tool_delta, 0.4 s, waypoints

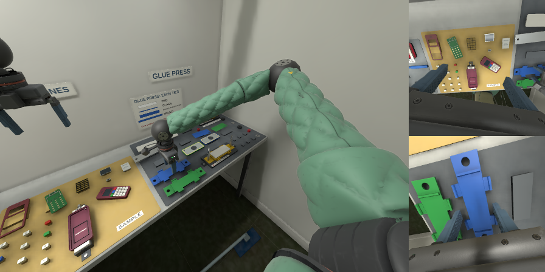R -162 505 447, 1 100 0, -65 1 76, 60. L -509 229 367, 0 100 0, 92 0 38, 110. Base. Camera 551, 0 59 81, 100 -1 0

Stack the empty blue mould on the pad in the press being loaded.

R500500524500500500500 L500500500500500500500 B500500500
